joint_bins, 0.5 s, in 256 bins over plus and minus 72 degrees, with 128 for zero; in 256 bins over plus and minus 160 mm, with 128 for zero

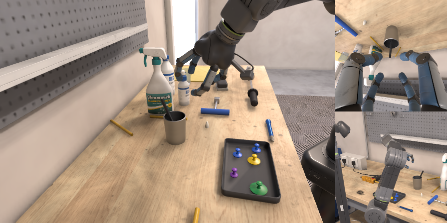R joints -77 -24 -76 100 120 -79 -148, 442 -258 1124, 19 -57 -80, 88 -26 40, 60, tips 0 -38 147, 38 0 146, 0 38 146, -38 0 146. Camera 781 216 1332, -42 -78 -46, -86 50 -6

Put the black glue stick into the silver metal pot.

done
